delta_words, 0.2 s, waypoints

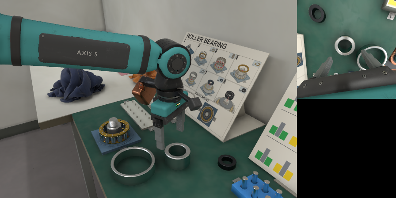R 38 399 552, 0 100 0, -61 0 -79, 90. Camera 486, -3 45 89, 100 6 0

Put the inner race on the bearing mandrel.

R right 17 down 16 near 11 tipaway 0
